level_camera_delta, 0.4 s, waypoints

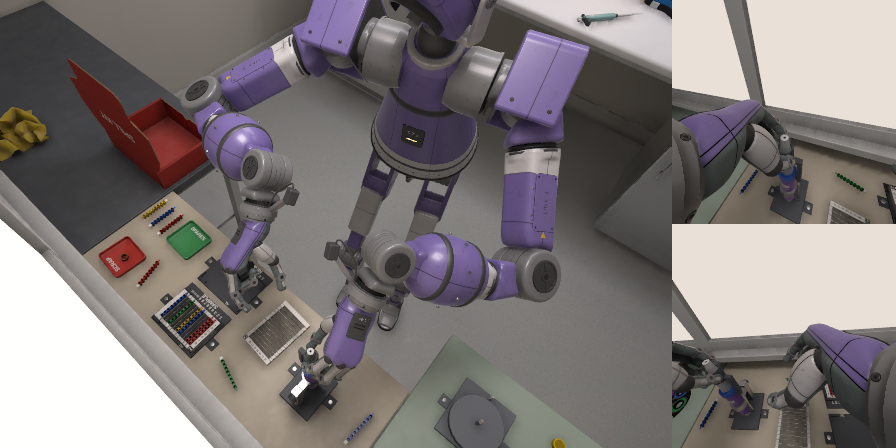R -105 698 304, 37 78 -51, -81 1 -58, 36, tips 15 11 124, 15 82 126, 6 43 74, -10 40 66. L -13 713 201, -51 86 -4, 4 7 100, 18, tips 16 -31 124, 22 -64 125, 4 -64 125, -12 -59 122. Base. Camera 1737, 3 83 55, 100 -4 0

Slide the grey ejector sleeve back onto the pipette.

R500500499500500500501t500500500i500500500m500500500r500500500 L500516500501500499485t506455474i498529487m501515494r500500500
